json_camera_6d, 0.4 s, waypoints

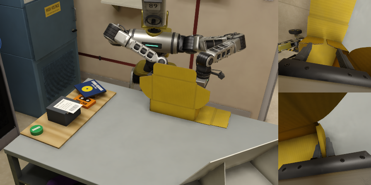R 73 50 1610, -19 98 10, -92 -22 32, 9. L 297 26 1536, -1 85 53, -39 49 -78, 74. Camera 933, 1 -84 -54
{"right": {"position": [0.073, 0.050, 1.610], "rotation": [-0.337, 0.025, -0.941, -0.921, -0.216, 0.324], "gripper": 0.009}, "left": {"position": [0.297, 0.026, 1.536], "rotation": [0.921, 0.214, -0.325, -0.389, 0.489, -0.781], "gripper": 0.074}}

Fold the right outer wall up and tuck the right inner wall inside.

{"right": {"position": [0.024, 0.069, 1.574], "rotation": [-0.236, 0.025, -0.971, -0.959, -0.164, 0.229], "gripper": 0.006}, "left": {"position": [0.313, 0.027, 1.525], "rotation": [0.734, 0.310, -0.604, -0.678, 0.382, -0.628], "gripper": 0.032}}
